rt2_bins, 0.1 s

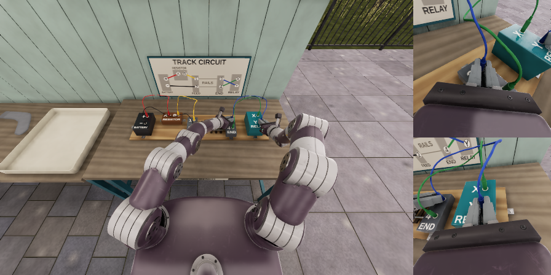R 625 -338 113, 90 17 -39, 18 -98 1, 12. L 688 -160 68, 61 -69 -39, -75 -66 -1, 12. Base. Camera 8 2 777, 59 0 -81, 1 -100 0

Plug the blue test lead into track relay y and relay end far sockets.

0 128 128 132 128 128 128 255 128 128 133 128 128 128 255 128 128 128
